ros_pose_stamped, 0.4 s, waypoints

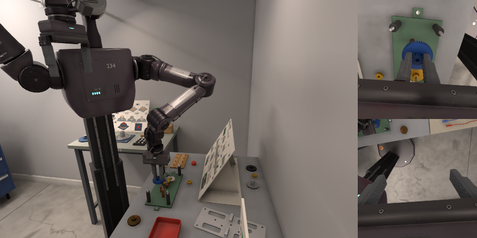R 334 -137 605, 0 0 -100, 59 -81 0, 110. L 288 122 121, 0 0 -100, -76 -65 0, 17. Base. Camera 962 -231 622, -78 56 -30, 60 80 -5
right_pose: {position: {x: 0.3335, y: -0.1370, z: 0.6055}, orientation: {x: 0.950, y: 0.311, z: 0.000, w: 0.000}}
right_gripper: {position: 0.1100}
left_pose: {position: {x: 0.2884, y: 0.1221, z: 0.1210}, orientation: {x: -0.909, y: 0.417, z: 0.001, w: 0.002}}
left_gripper: {position: 0.0174}
base: {forward: 0.0000, left: 0.0000, turn_left: 0.000}

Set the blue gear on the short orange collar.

right_pose: {position: {x: 0.3331, y: -0.1358, z: 0.6058}, orientation: {x: 0.950, y: 0.311, z: 0.000, w: 0.001}}
left_pose: {position: {x: 0.2543, y: 0.1833, z: 0.1115}, orientation: {x: -0.909, y: 0.417, z: 0.003, w: 0.002}}
left_gripper: {position: 0.0000}
base: {forward: 0.0000, left: 0.0001, turn_left: 0.000}
